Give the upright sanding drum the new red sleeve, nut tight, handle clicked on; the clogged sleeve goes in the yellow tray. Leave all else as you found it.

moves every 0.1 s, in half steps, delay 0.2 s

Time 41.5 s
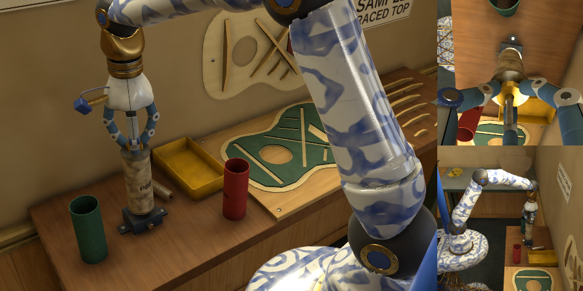C537 R464622416500600500467500594025t500479646i518510646m483510646e526535370

R502498500500390500500i483491491m516489491
R502498500500390500500
R502500500498390500500
R502498500498388500500
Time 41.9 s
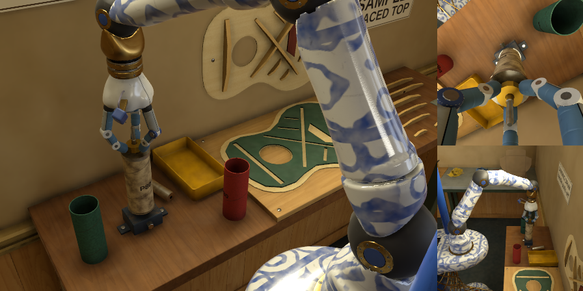C537 R464622416500600500408500539025t500480646i518510646m483510646e529535373

R502498500500390500500
R502498502500388500500
R502498502500388500500
R502500500500390500500
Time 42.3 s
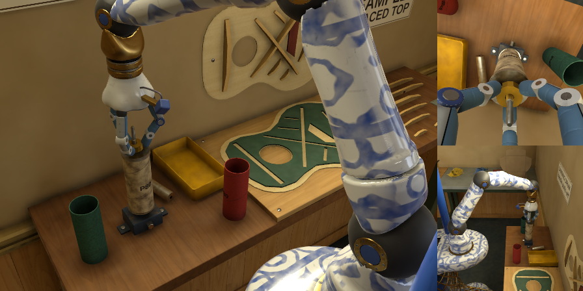C537 R464622416500600500409500458025t500479646i518510646m482510646e531535376

R500498500500390502500
R500498502500388500500
R500498500500390500500i485490491m518490490
R500498500500388500500
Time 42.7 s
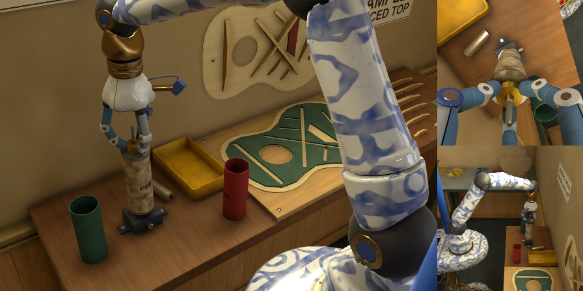C537 R464622416500600500471500404025t500480646i517510646m482510646e533536380

R500498500500396502500
R500498500500436502500
R500498500500478500500
hold
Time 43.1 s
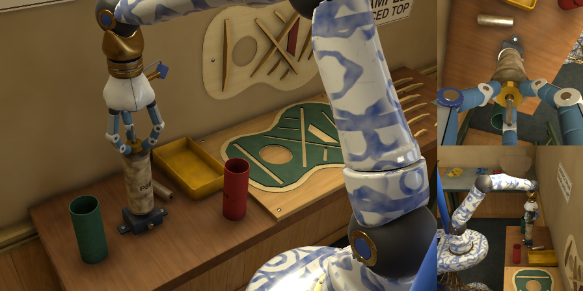C537 R464622416500600500550500413025t500479646i518510646m482510646e535537384

hold
hold
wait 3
R500498498500502500500t500507498i492495497m509495496
R500498498500512500500t500501500i499500500m501500500
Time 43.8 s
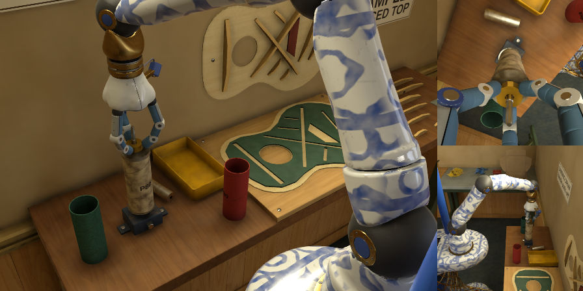C537 R464622416500600500558500418025t500479646i518510646m482510646e535537384

R500498500500548500500t500499500i501501500m499500500
R500500500500584500500t500499500m498501500
R500500500500604500500t500498499i501501499
R500500500500610500500t500498499i502501499m498500499
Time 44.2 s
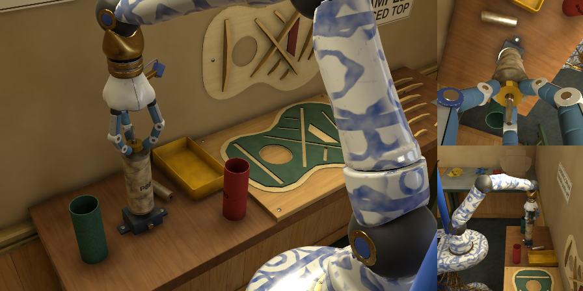C537 R464621416500600500544500410028t500478647i519510647m481511647e535537383

R500498500500610498500t500495499i504503500m496502499
R500498500500610498500t500496500m496502500
R500500500500612500500i503502501
R500500500500612500500
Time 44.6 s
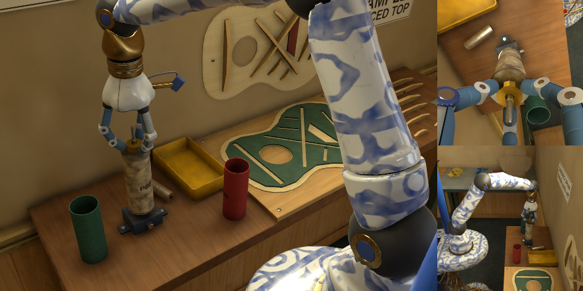C537 R464621416500600500466500406033t500475646i521512646m479512646e533536379

R500500500500610500500t500500501
R500500500500612500500m500501500
R502498500500612500500
R502498500500612500500
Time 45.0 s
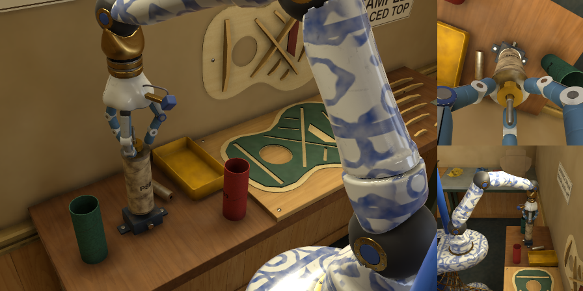C537 R464621416500600500407500462039t500472646i524514646m476513646e530535376

R500500500500610498500
R500500500500610498500
R500500500500610500500
R500500500500612500500
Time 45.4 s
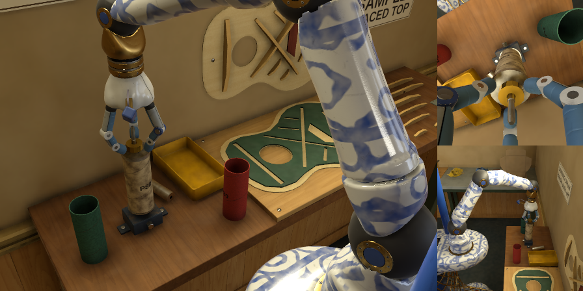C537 R464621416500600500410500544039t500472647i524514646m476514646e528535373

R500500500500612500500
R500500500502612500500
R502498500502610500500
R500498500500610500500
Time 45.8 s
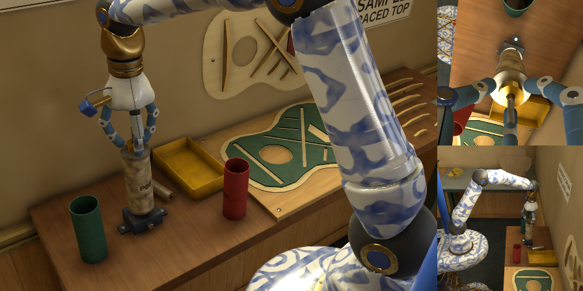C537 R464622416500600500472500596039t500472647i524514646m476514646e526535370

R500500500500612500500
R500500500500612500500
R500500500500610500500
R500500500500612500500
